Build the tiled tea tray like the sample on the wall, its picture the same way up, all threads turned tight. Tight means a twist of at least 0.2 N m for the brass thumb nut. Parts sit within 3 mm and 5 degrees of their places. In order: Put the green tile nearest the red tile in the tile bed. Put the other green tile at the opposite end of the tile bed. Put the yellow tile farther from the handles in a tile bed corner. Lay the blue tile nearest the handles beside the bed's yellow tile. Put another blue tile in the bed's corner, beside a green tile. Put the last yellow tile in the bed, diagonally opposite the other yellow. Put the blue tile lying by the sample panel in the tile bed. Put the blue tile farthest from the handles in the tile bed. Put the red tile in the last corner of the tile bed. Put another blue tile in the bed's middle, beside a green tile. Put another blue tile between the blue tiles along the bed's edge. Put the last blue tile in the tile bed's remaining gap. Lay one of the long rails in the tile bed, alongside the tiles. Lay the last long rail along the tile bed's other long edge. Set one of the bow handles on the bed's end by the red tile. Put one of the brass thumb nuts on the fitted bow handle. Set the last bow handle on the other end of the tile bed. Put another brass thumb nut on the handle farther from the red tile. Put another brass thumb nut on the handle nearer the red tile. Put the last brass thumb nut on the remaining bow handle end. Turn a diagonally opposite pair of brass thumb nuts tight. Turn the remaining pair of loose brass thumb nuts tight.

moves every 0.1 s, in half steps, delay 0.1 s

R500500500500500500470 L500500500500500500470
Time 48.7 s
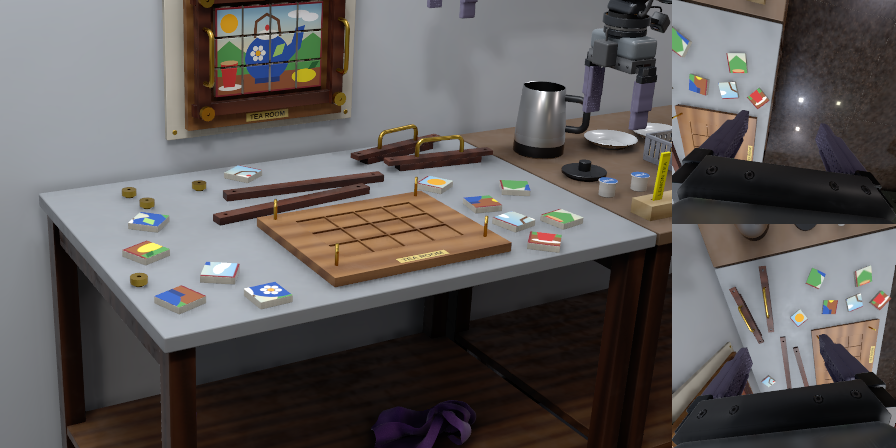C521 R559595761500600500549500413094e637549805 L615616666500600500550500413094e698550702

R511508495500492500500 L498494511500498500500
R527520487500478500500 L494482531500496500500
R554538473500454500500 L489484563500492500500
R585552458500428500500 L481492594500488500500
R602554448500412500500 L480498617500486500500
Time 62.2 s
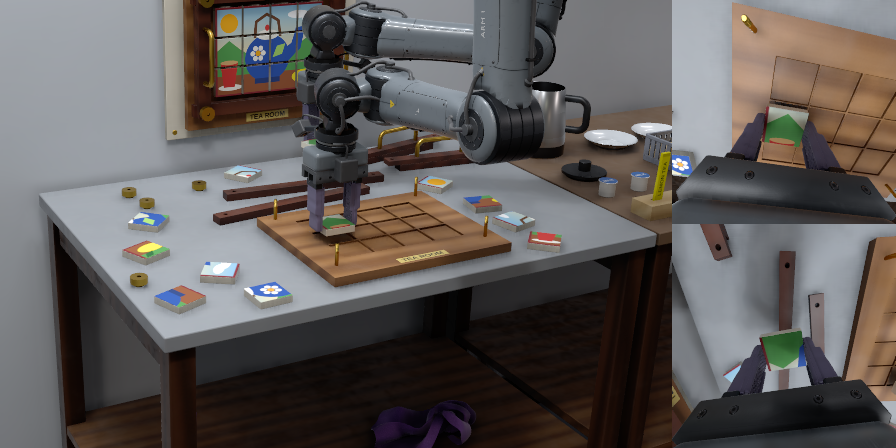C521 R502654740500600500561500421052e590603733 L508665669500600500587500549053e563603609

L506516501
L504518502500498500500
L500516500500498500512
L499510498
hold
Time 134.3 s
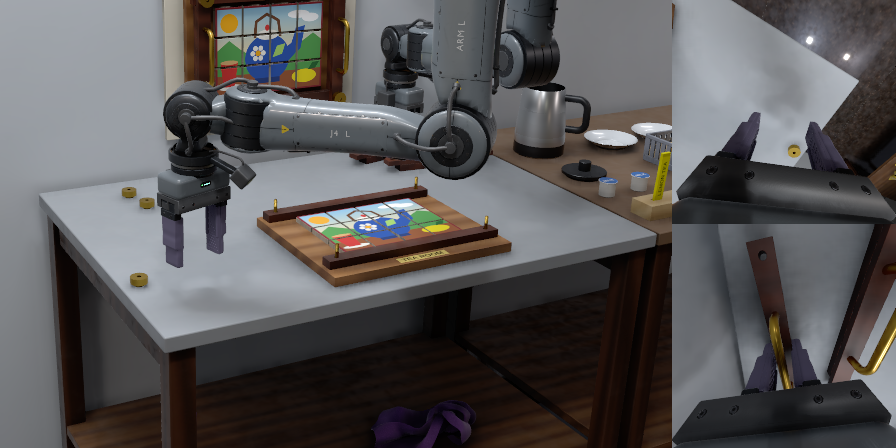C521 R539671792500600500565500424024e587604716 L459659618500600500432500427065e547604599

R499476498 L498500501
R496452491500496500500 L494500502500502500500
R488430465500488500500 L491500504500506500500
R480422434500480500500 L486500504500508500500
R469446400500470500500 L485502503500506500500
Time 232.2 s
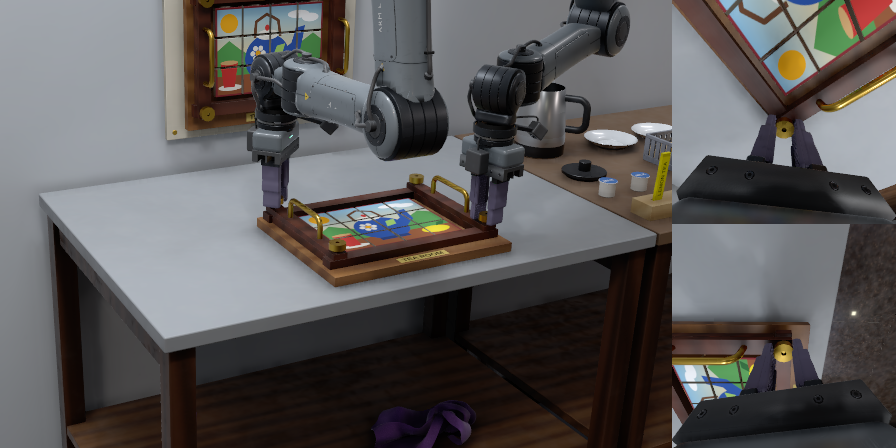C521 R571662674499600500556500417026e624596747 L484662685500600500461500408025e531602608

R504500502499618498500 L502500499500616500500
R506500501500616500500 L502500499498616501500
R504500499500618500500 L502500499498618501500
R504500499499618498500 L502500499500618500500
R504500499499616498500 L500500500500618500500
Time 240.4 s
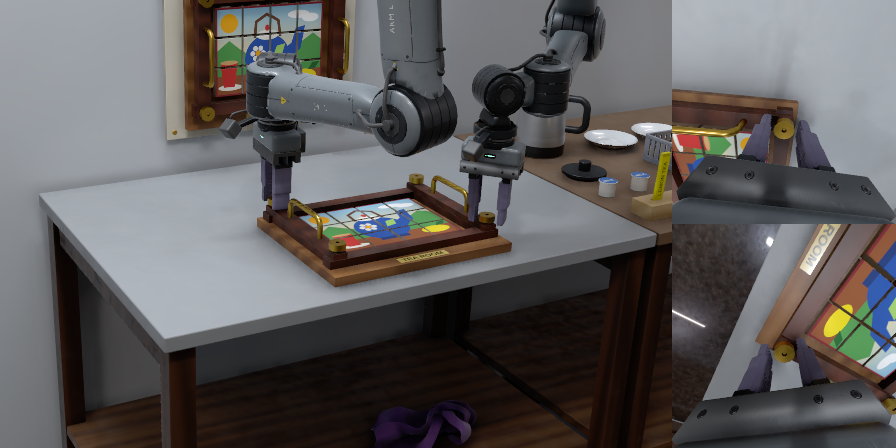C521 R571663675500600500403500523036e614598746 L484663685500600500448501585037e534603617

R500500500500394500500 L500500500501384502500
R499500498500394500500 L500500500500384500500
R500500500500392500500 L500500500500382500500
R501500502500394500500 L501500502500384500500
R500498500499394498500 L500500500500384500500
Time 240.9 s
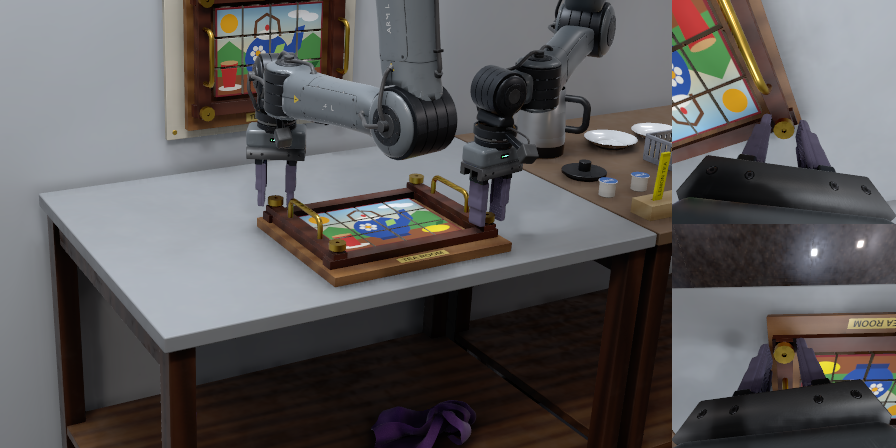C521 R571663675500600501429500429036e619596748 L484663685500600500400500490037e533602611

R500500500499394498500 L500500500500384500500
R502500499500394500500 L500500500500384500500
R500500500500394500500 L498500501500382500500
R498500501500392500500 L498498501500382500500
R502500499500392500500 L500500500498384501500
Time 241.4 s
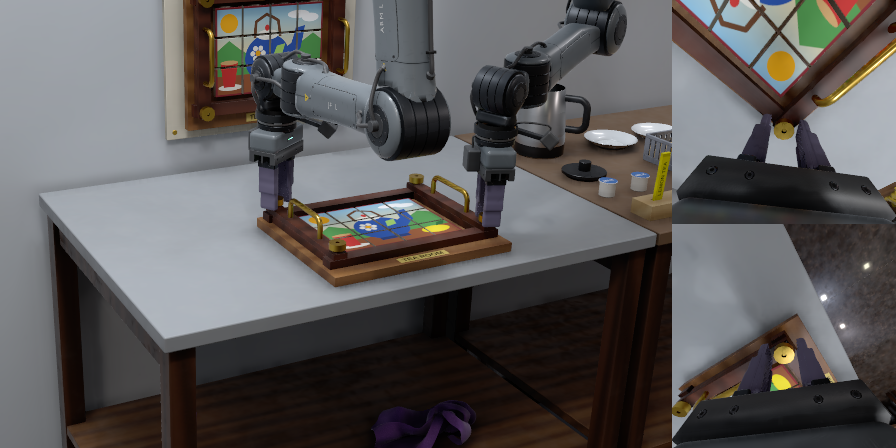C521 R571663674500600500513500401036e623596748 L484663685501600500455500411037e531602608

R500500500500392500500 L502500499498384501500
R500500500500394500500 L499500498501384502500
R500500500500394500500 L500500500500382500500
R500500500500394500500 L500500500500382500500
R499500498500394500500 L498500501500382500500
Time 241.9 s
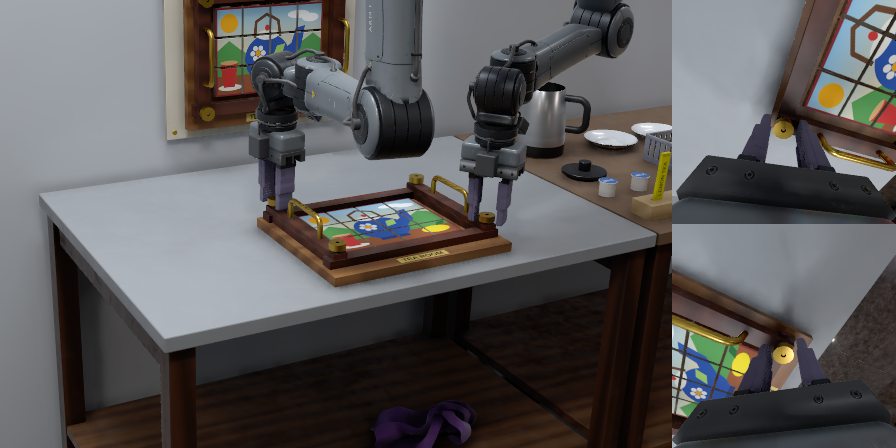C521 R571663675500600500595500470036e625596745 L484663685500600500569500428037e526603608

R499500498500394500500 L500500500500384500500e483502507
R500500500502396499500 L500500500500384500500
R502500499502404499500 L500500500500386500500
R500500500500430500500 L500500500500402500500
R501500502500456500464 L500500500500422500464
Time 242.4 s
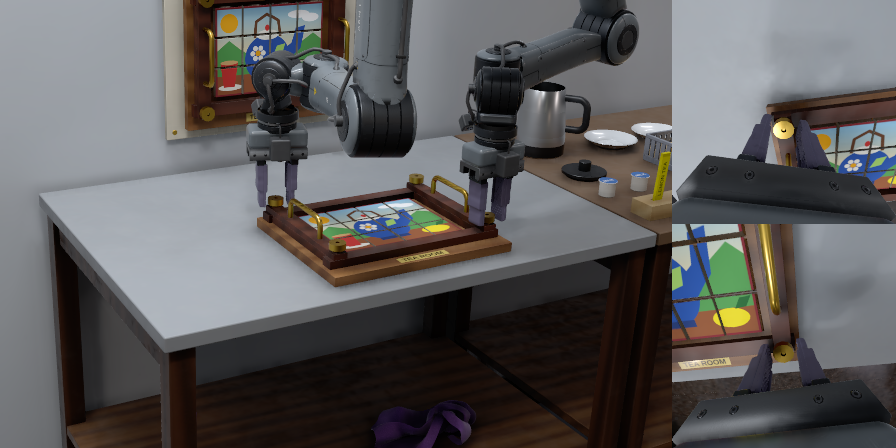C521 R571663674500600500583500556036e625598740 L484663685500600500598500520037e521603611

R500500500500478500500 L500500500499456498500
hold
L499500498498500501500
hold
hold
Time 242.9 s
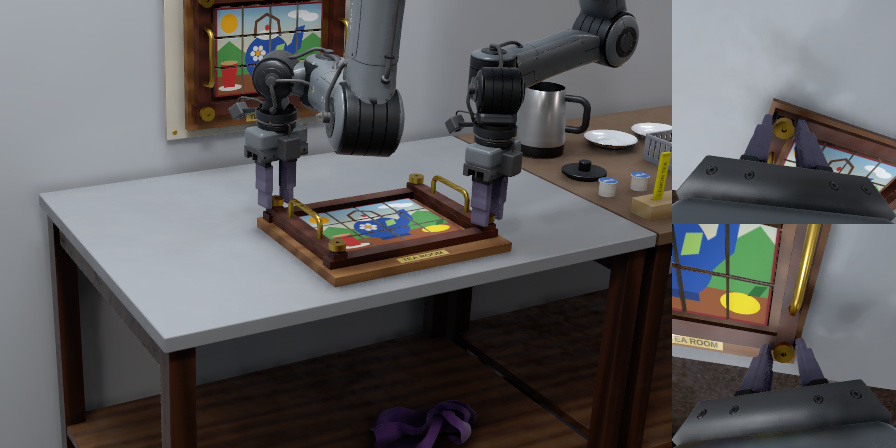C521 R571663674500600500563500578027e625598739 L484663685500600500578500563026e517603613

hold
hold
R501500502500526500500 L500500500500526500500
R501500502500556500500 L500500500500556500500
R500500500500584500500 L500500500500584500500
R500500500500608500500 L500500500500606500500
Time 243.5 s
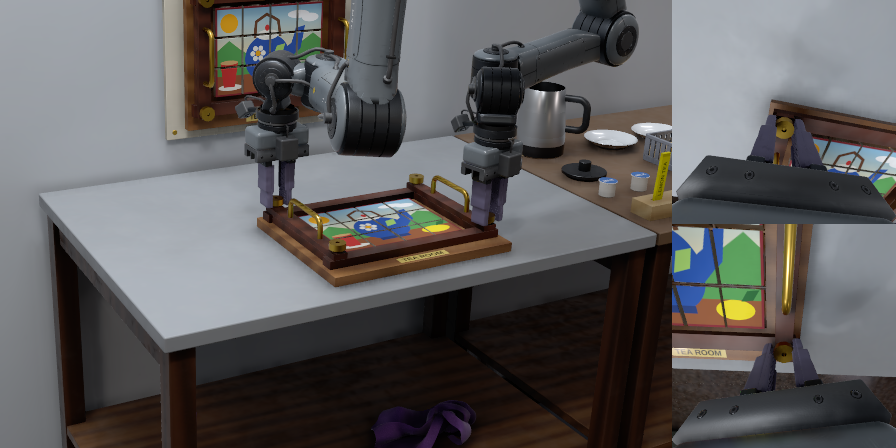C521 R571663674500600500577500563026e625598740 L484663685500600500589500545025e518603612

R501500502500618500500 L500500500500616500500
R501500502500618500500 L500500500500618500500
R501500502500616500500 L501500502500618500500
R501500502500616500500 L501500502499618498500
R503500501500618500500 L501500502499616498500
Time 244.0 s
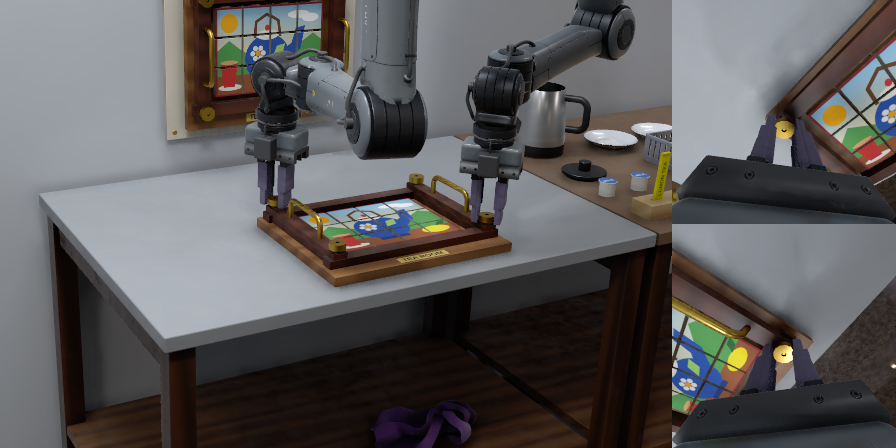C521 R571663674500600500592500462026e625596745 L484663685500600500582500443025e525603608

R503500501500618500500 L501500502500616500500
R503500501500618500500 L500500500500618500500
R503500501500616500500 L500500500500618500500
R503500501500616500500 L500500500500618500500
R503500501500616500500 L502500499500616500500
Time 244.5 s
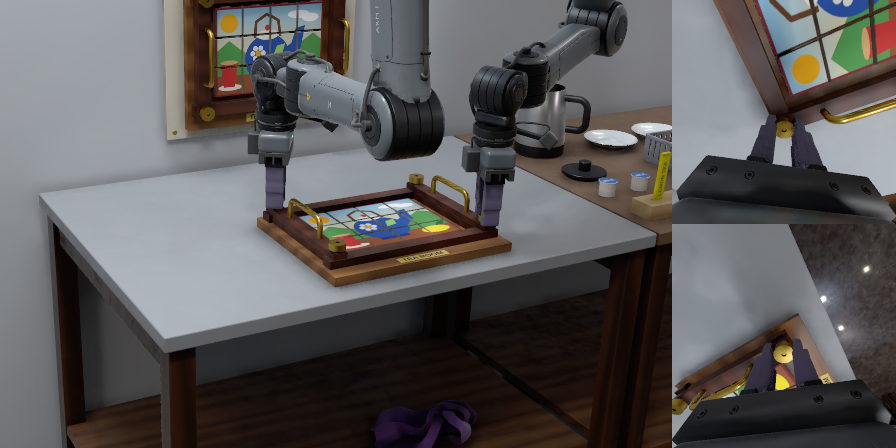C521 R571663674500600500506500400026e623596748 L484663685500600500485500401025e530602608

R503500501500618500500 L502500499500616500500
R503500501500618500500 L502500499500618500500
R503500501500618500500 L502500499500618500500
R503500501500612500500 L502500499498612501500
R501500502500594500500 L500500500498596501500
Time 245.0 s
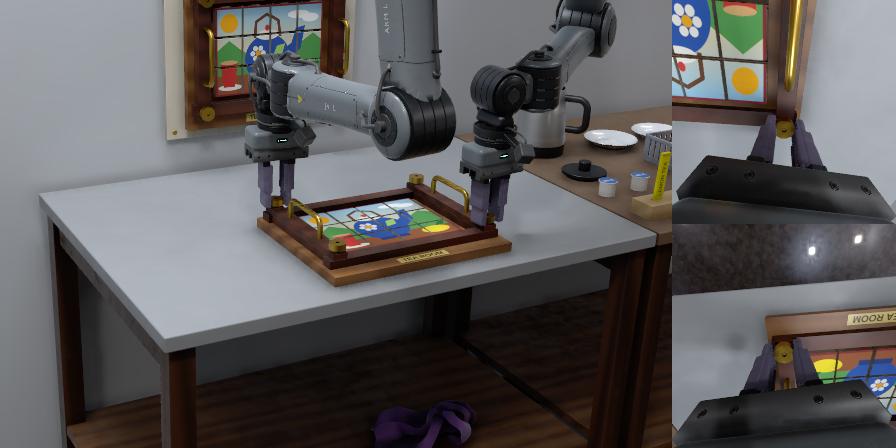C521 R571663674500600500413500451027e618597748 L484663685500600501405500470025e533602610

R501500502500568500500 L501500502500572500500
R503500501500538500500 L501500502500540500500
hold
hold
R502500499500520500500e490504492
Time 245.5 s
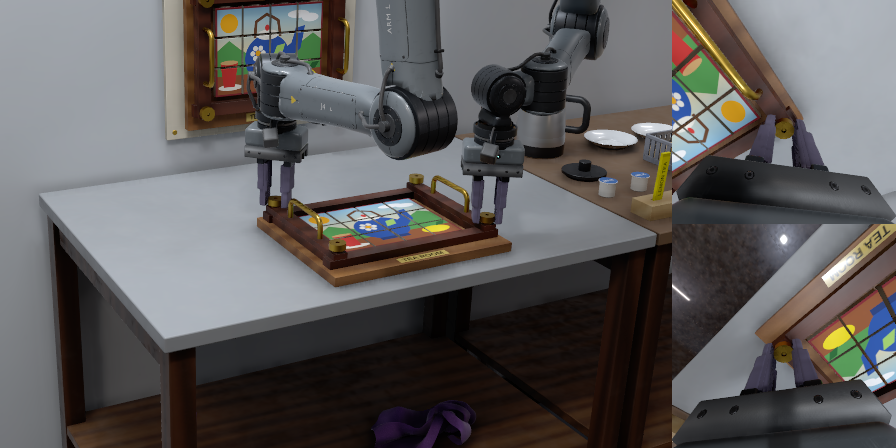C521 R571663675500600500400500502025e616598747 L484663685500600500403500524026e534603612

R502500499500546500500
R502500499500574500500
R501502502500594500500
R503502501500584500500
R502500499500556500500e492502496
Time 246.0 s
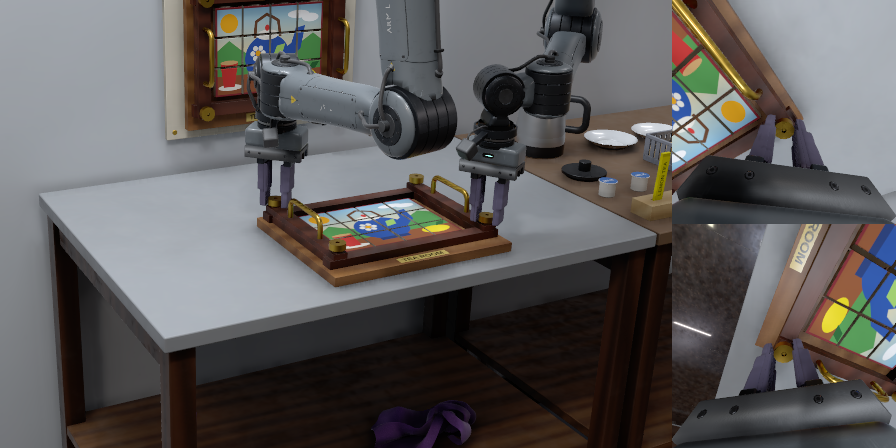C521 R571663675499600500415500552026e612599744 L484663685500600500403500524026e534603612

R502500499500528500500
hold
hold
R502500499501500497515 L500500500500500500514
hold
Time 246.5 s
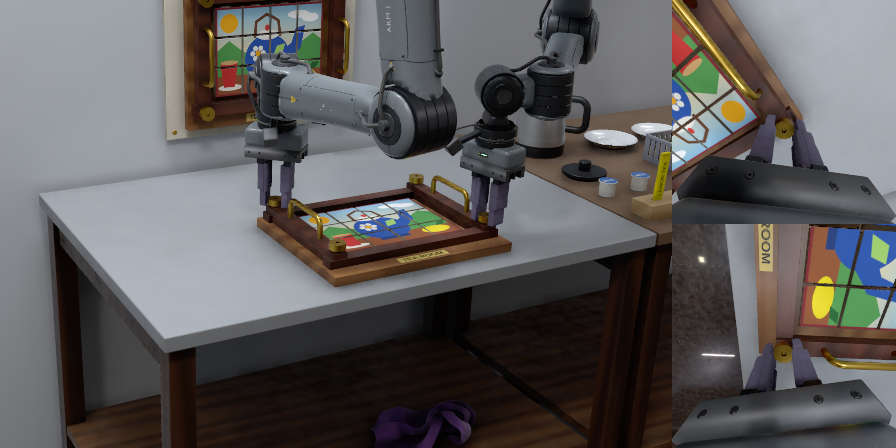C521 R571663675499600500431499573025e611599744 L484663685500600500403500524026e534602612

R500500500500500500500
hold
hold
R500500500
R500498500 L500500500500496500500
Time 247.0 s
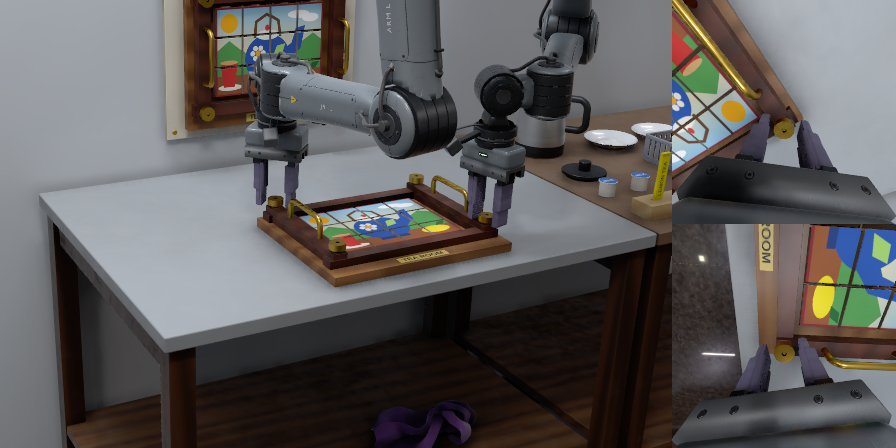C521 R571663675500600500431500573040e611599744 L484663685500600500403500524040e534602612

R500484500500492500500 L500500500500484500500
R499464498500484500540 L500500500500464500500
R496432501500470500540 L498496501500434500500
R498410501500458500540 L498488501500406500540
R501420502500452500500e435476536 L500458500500396500540
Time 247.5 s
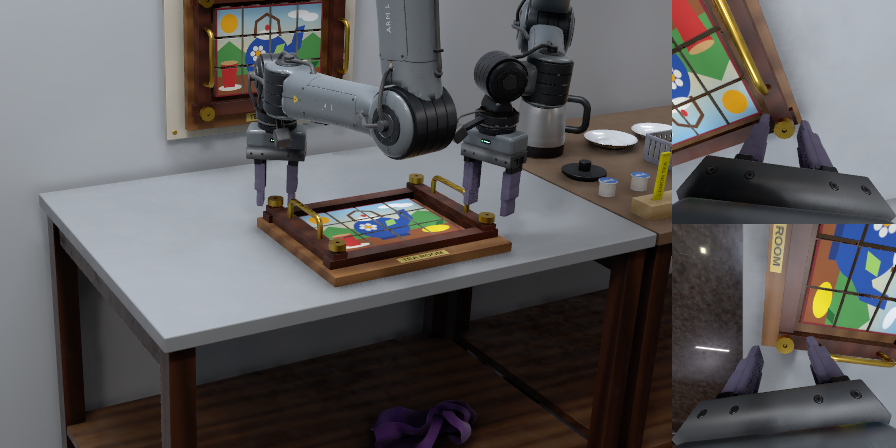C521 R571654674500600500423500563068e597597751 L484662685500600500400500495040e533602611

R503448501501454497500e492490520 L502428499500398500540
R504482499501464497500e519500507 L504422499500422500540e503502505
R502504499500478500500 L500432500500452500540e500502507
R500508500500490500500 L498460501500478500540
R497504499
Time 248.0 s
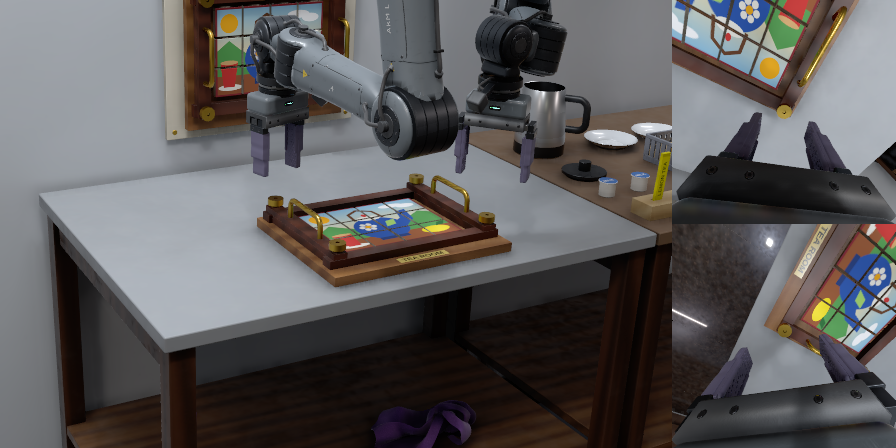C521 R571643675500600501405500532094e591594756 L484646685500600500433500426068e534602610

hold
L500502500500500500500
L500500500
hold
hold
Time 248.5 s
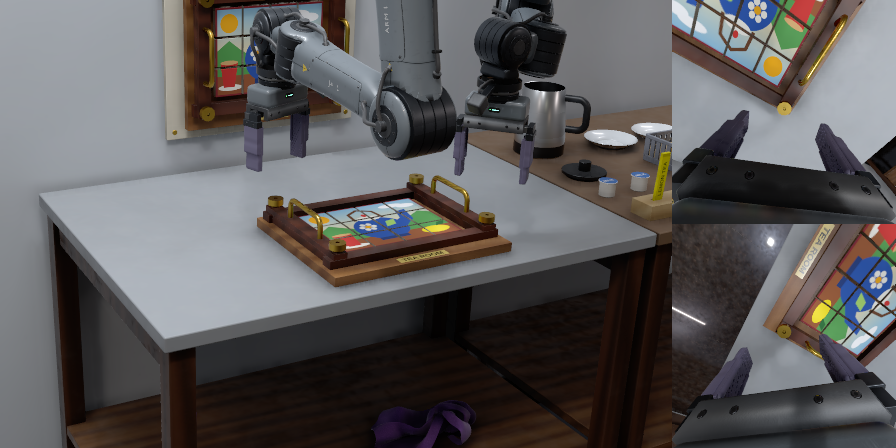C521 R571644675500600500405500531094e592594756 L484644685500600500435500424094e533602610

hold
hold
hold
hold
hold
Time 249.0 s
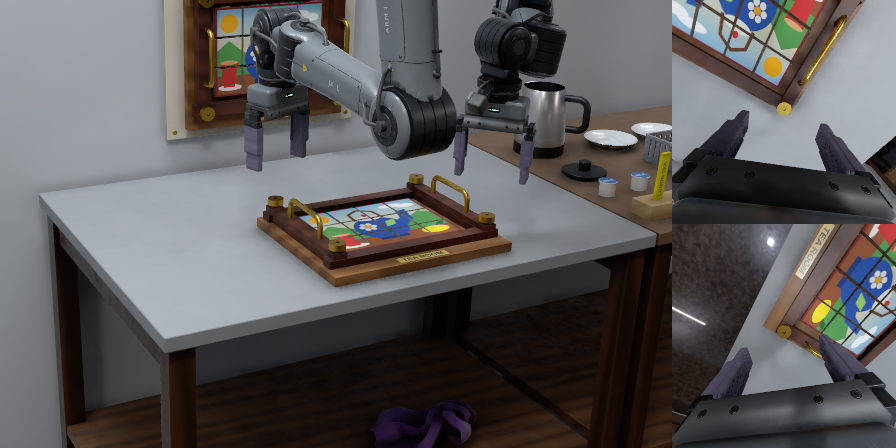C521 R571644675500600500405500531094e592594756 L484644685500600500435500424094e533602610

hold
hold
hold
hold
hold
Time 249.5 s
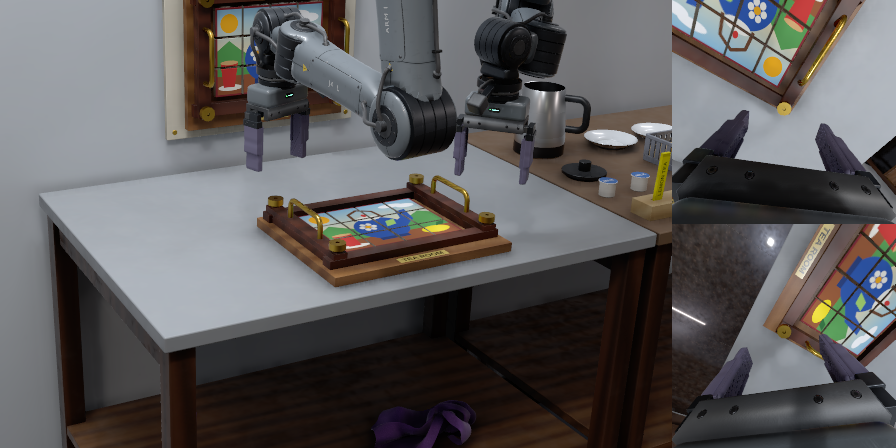C521 R571644675500600500405500531094e592594756 L484644685500600500435500424094e533602610

done
